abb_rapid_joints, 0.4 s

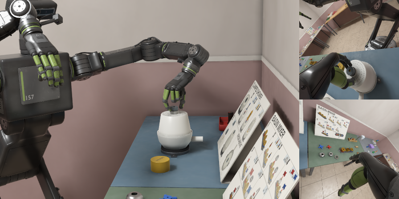R joints 112 37 -74 93 -101 98 -127, 520 -157 375, 0 0 -100, 100 0 0, 96, tips 15 -12 123, 21 106 124, 4 106 125, -13 107 122, -28 104 102. L joints 117 66 -119 73 137 -93 -95, 436 403 182, -1 1 -100, 17 98 1, 37, tips 15 -21 125, 24 -73 126, 6 -73 126, -10 -40 65, -21 -39 59. Torso joints 366. Base. Camera 1690 -723 586, -76 61 -22, 63 78 -4
T_ROB_R: MoveAbsJ [112.5,37.2,-74.0,92.9,-101.2,97.5,-126.7], vmax, fine, tool0;
T_ROB_R: g_MoveTo 96.0;
T_ROB_R: Set_thumb [15.0,-12.0,123.1];
T_ROB_R: Set_index [21.1,105.6,124.2];
T_ROB_R: Set_middle [4.0,106.3,125.3];
T_ROB_R: Set_ring [-12.5,106.7,121.6];
T_ROB_R: Set_little [-28.1,104.4,102.2];
T_ROB_L: MoveAbsJ [116.8,65.9,-118.9,73.1,137.4,-92.8,-94.8], vmax, fine, tool0;
T_ROB_L: g_MoveTo 37.0;
T_ROB_L: Set_thumb [14.6,-21.1,124.7];
T_ROB_L: Set_index [23.7,-73.0,125.6];
T_ROB_L: Set_middle [6.3,-73.1,125.5];
T_ROB_L: Set_ring [-9.9,-40.0,65.3];
T_ROB_L: Set_little [-21.3,-39.1,58.5];
Set_torso [366.1];
Set_base [0.0,0.0,0.0];

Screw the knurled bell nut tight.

T_ROB_R: MoveAbsJ [112.5,37.1,-74.0,92.5,-101.3,97.5,-126.9], vmax, fine, tool0;
T_ROB_L: MoveAbsJ [128.3,83.6,-121.2,97.7,116.5,-66.4,-38.2], vmax, fine, tool0;
T_ROB_L: Set_thumb [14.8,-21.2,124.8];
T_ROB_L: Set_index [23.7,-72.9,125.6];
T_ROB_L: Set_middle [6.4,-73.2,125.9];
T_ROB_L: Set_ring [-9.9,-40.2,65.8];
T_ROB_L: Set_little [-21.0,-39.3,58.8];
Set_base [0.0,-0.1,0.0];
